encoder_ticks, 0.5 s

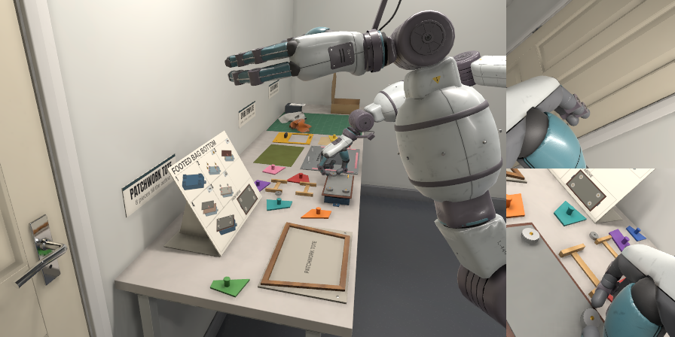R joints 111 66 -114 90 90 -27 -3, 750 -443 49, 0 -2 -100, 90 44 -1, 15, tips 24 33 133, 26 82 135, 9 54 93. L joints 69 23 2 114 11 -81 107, 839 366 588, 89 -45 -9, -43 -88 19, 119, tips 21 14 152, 30 -130 154, 6 -130 154. Torso joints 484. Base. Camera 672 1017 636, 26 -89 -36, -96 -28 -1
3306,2804,746,3073,3077,1738,2009,15,24,33,133,26,82,135,9,54,93,2828,2315,2073,3341,2177,1123,3264,119,21,14,152,30,-130,154,6,-130,154,484,0,0,2048

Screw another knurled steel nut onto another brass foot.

3185,2772,923,2946,3421,1551,1398,15,24,33,133,26,82,135,9,55,92,2830,2316,2073,3341,2178,1123,3264,119,21,13,152,30,-130,154,6,-130,154,483,0,0,2048
